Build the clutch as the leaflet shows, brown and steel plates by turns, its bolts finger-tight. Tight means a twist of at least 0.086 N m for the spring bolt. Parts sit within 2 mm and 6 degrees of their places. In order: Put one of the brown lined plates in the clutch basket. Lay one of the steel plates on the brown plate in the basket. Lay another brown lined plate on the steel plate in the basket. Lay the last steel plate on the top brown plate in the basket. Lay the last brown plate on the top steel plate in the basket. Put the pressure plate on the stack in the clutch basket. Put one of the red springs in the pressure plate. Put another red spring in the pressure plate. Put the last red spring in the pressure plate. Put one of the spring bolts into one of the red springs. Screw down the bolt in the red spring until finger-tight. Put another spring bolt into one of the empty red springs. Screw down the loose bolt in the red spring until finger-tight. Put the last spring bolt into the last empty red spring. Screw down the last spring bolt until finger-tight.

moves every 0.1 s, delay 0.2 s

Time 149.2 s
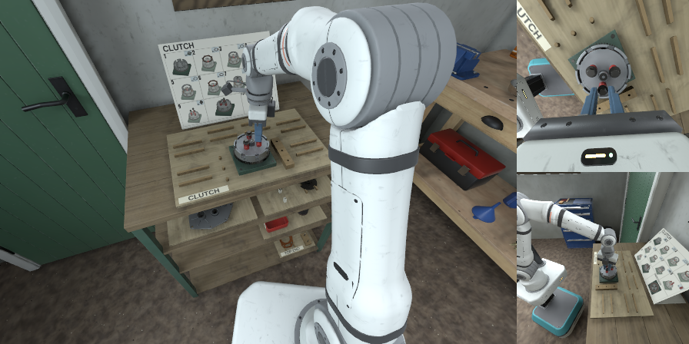C549 R501616386500600500496500600020e530525304

R500501500500436501500
R500501500501439500500
R500501500501449500500
R500500499500462500480
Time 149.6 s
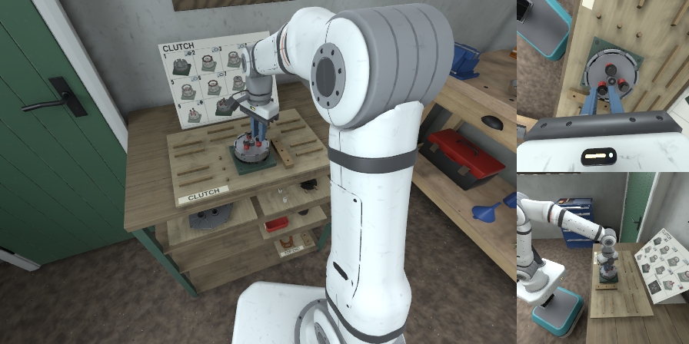C549 R501616386500600500421500561020e529525304

R500500500500479500500
R500500500500492500500
hold
hold
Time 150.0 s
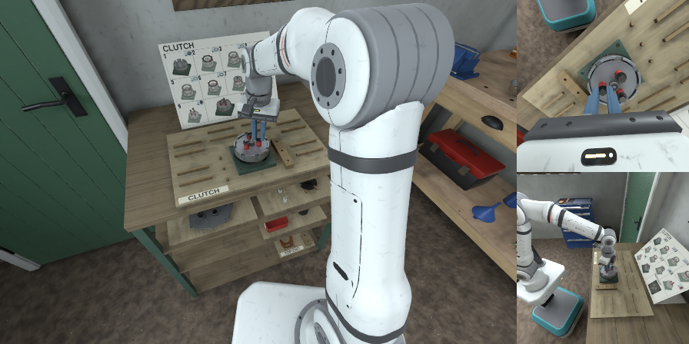C549 R501616386500600500402500521014e529525304

hold
R500500500500512500500
R500500500500526500500
R500500500500543500500
R500500500500555500500
